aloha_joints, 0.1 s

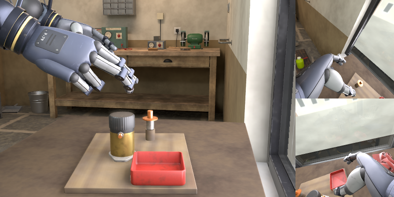R joints 20 58 -12 140 31 -81 109, 504 -260 207, 54 51 -67, 70 -72 2, 84, tips 15 -2 124, 24 97 125, 6 97 125, -10 40 66, -22 39 60. L joints 64 53 -59 137 31 -83 137, 521 125 237, 50 -66 -56, -75 -65 10, 85, tips 15 2 126, 24 -97 126, 6 -98 126, -10 -40 65, -21 -39 59. Torso joints 656. Base. Camera 456 -841 294, 20 96 -20, 98 -21 -1
[1.115, 0.929, -1.035, 2.396, 0.542, -1.443, 2.400, 0.89, 0.015, 0.002, 0.126, 0.024, -0.097, 0.126, 0.006, -0.098, 0.126, -0.010, -0.040, 0.065, -0.021, -0.039, 0.059, 0.344, 1.020, -0.202, 2.441, 0.542, -1.420, 1.894, 0.88, 0.015, -0.002, 0.124, 0.024, 0.097, 0.125, 0.006, 0.097, 0.125, -0.010, 0.040, 0.066, -0.022, 0.039, 0.060, 0.656, 0.000, 0.000, 0.000]

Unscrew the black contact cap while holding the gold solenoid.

[1.059, 0.895, -1.071, 2.375, 0.466, -1.370, 2.388, 0.94, 0.015, 0.006, 0.125, 0.024, -0.099, 0.125, 0.006, -0.100, 0.125, -0.010, -0.040, 0.066, -0.021, -0.039, 0.060, 0.606, 0.837, -0.427, 2.377, 0.500, -1.728, 1.936, 0.88, 0.015, -0.003, 0.124, 0.024, 0.097, 0.125, 0.006, 0.097, 0.125, -0.010, 0.040, 0.066, -0.022, 0.039, 0.060, 0.656, 0.000, 0.000, 0.000]
